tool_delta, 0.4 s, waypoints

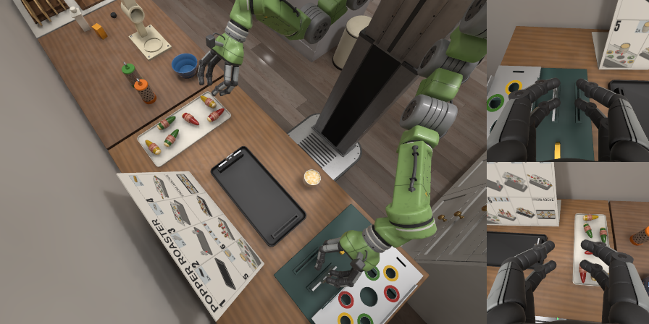R -111 557 474, -48 74 -46, -69 0 72, 40, tips 18 -27 146, 18 28 147, -18 28 147, -18 -28 146. L 204 694 -37, -55 71 -44, -63 -1 78, 24, tips 18 20 146, 18 -20 146, -18 -20 147, -18 20 146. Base. Camera 1674, -3 93 37, 100 3 0

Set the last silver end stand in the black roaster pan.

R500500500500500500501t500500500i500500500m500500500r500500500 L501470500501500501501t500501500i500501500m500500500r500500500
